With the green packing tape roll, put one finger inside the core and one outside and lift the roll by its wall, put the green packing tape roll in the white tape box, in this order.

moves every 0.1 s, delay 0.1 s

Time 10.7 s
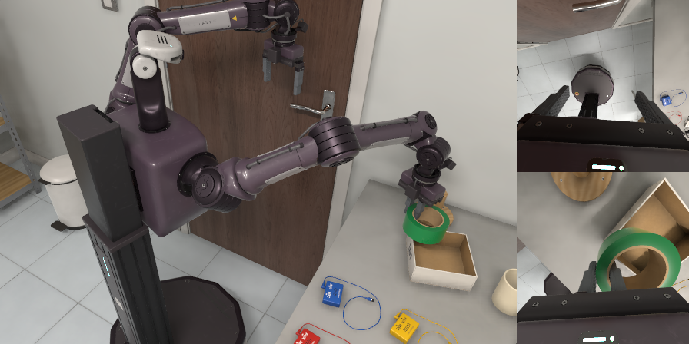C537 R616696457499600501554501416019e542616434 L519628524500600500569500428110e428583519

R518504481499499499500
R510506488
R503504495
R499500498
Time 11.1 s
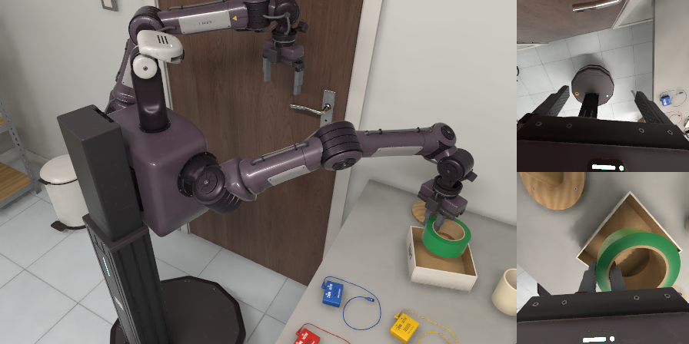C537 R623698449499600500555501416019e545620436 L519628525500600500569500428110e428583519

hold
hold
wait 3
R497498500
hold
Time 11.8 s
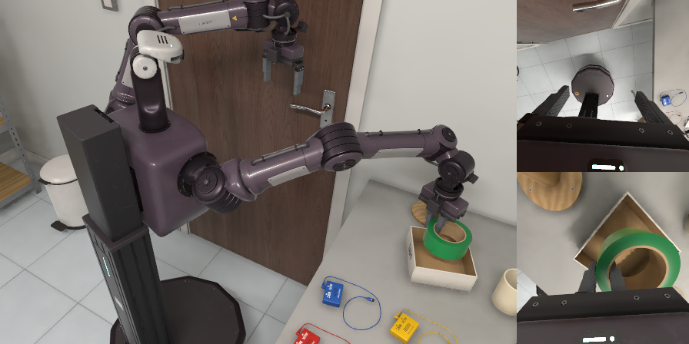C537 R623698449499600500555500416019e545620436 L519628525500600500569500428110e428583519

hold
hold
R498505499
R498512499500500499500
R498521499
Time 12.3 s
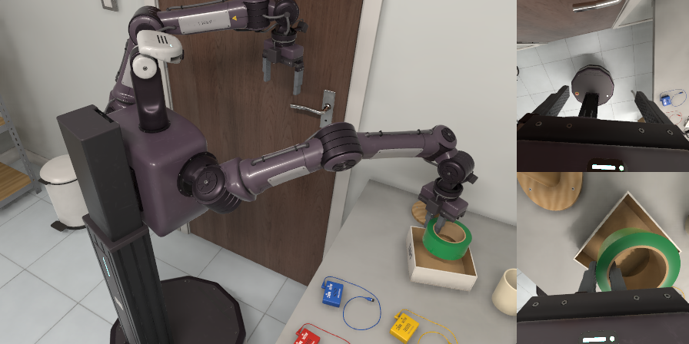C537 R623701449500600500555500416019e545621435 L519628525500600500569500428110e428583519

R498527499
R498529499499500499500
R498525500
R498516500
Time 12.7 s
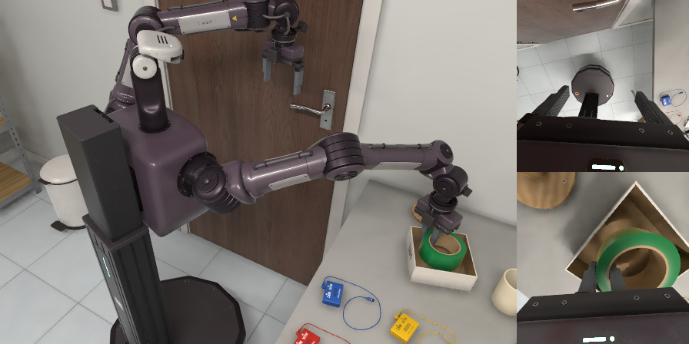C537 R623713449500600500555500417019e547626432 L519628524500600500569500428110e428583519

R498509500
R498506500
R498506500
hold
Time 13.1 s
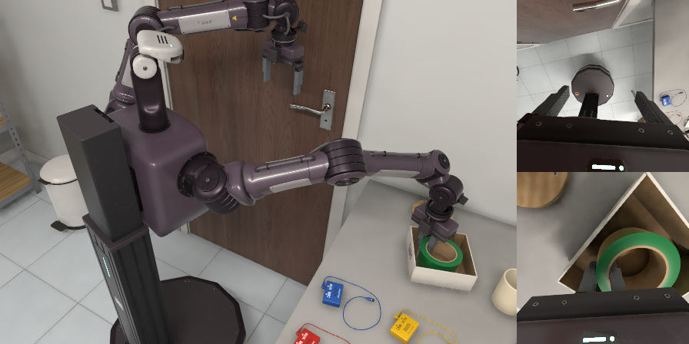C537 R623718449500600500555500417019e548628432 L519628525500600500569500428110e428583519

hold
R499500500500501500518
hold
R498500499500500499500
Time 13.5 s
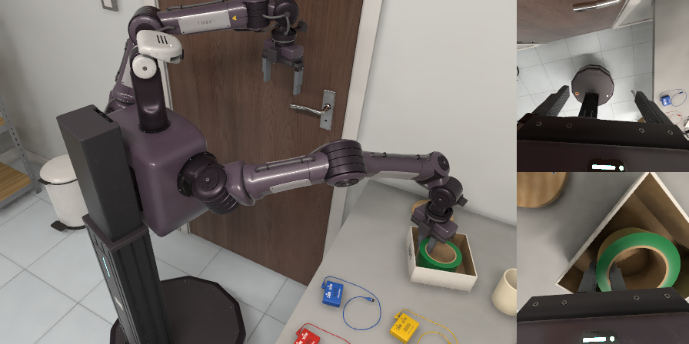C537 R623719449500600500554500416019e548629433 L519628525500600500569500428110e428583519

L499500500
hold
hold
R498497501
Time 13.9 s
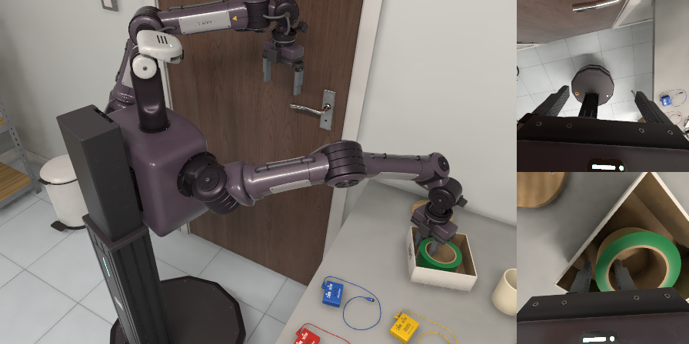C537 R623719449501600500555500416037e548628432 L519628524500600500569500428110e428583519

R498491500
R499483500
R498472500
R497463500
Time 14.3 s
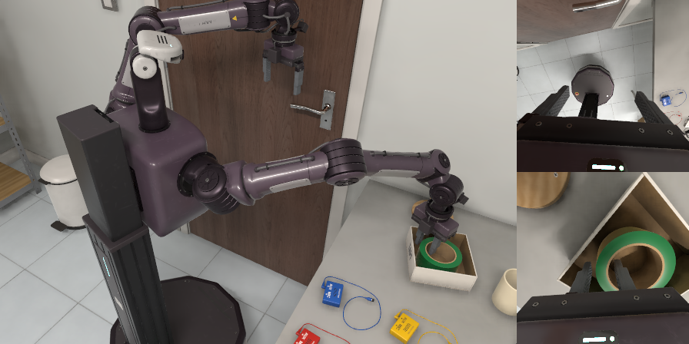C537 R623714449501600500555500416037e547625432 L519628524500600500569500428110e428583519

R495456500
R492453500500500500533
R487457501
R483464501
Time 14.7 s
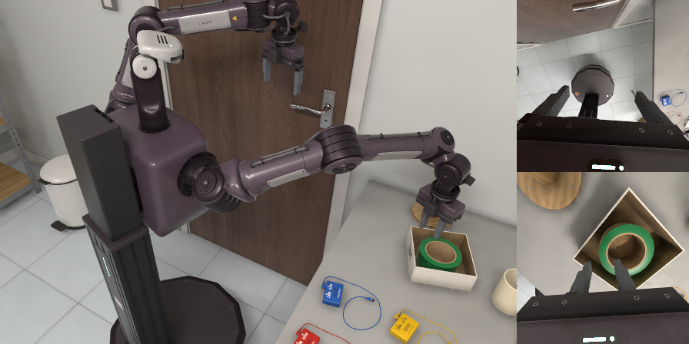C537 R621695449501600500555500416037e542616433 L519628525500600500569500428110e428583519

R484474500
R487483500
R492492500
hold
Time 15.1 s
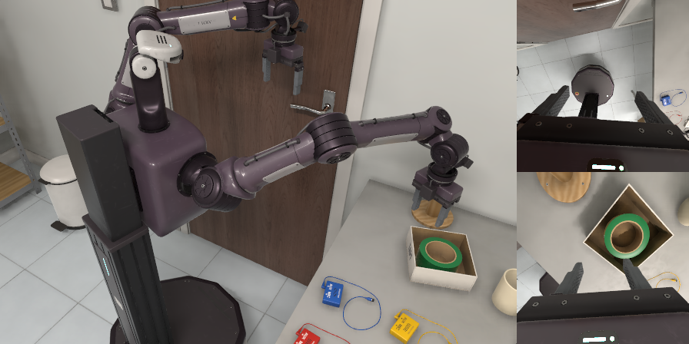C537 R616685449501600500555500416070e539610430 L519628524500600500569500428110e428583519

hold
hold
hold
hold
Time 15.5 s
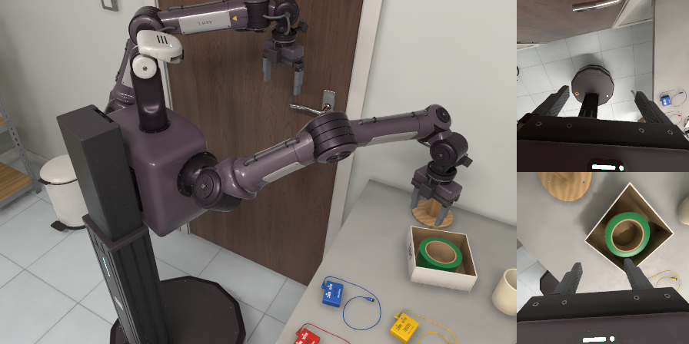C537 R616685449501600500555500416070e539610431 L519628525500600500569500428110e428583519

hold
hold
hold
hold
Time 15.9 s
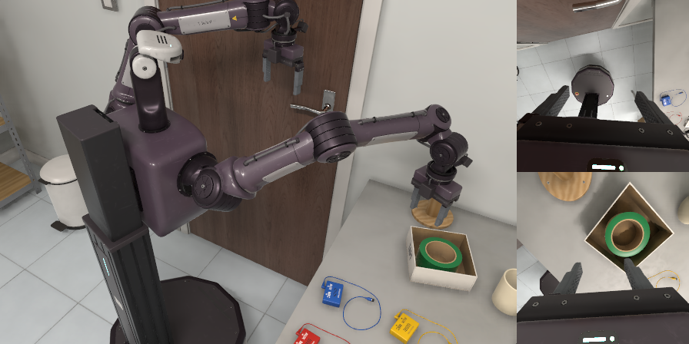C537 R616685449501600500555500416070e539610431 L519628525500600500569500428110e428583519

hold
hold
hold
hold
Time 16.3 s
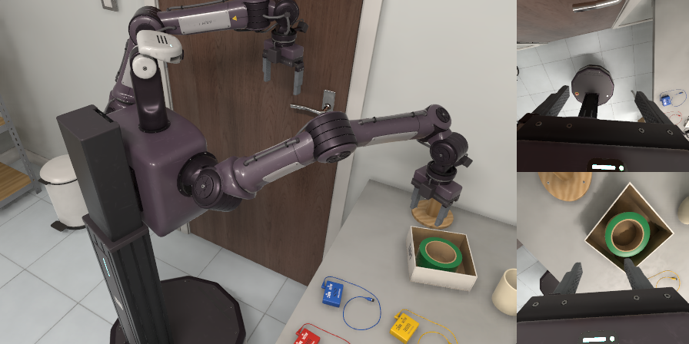C537 R616685449501600500555500416070e539610431 L519628525500600500569500428110e428583519

done
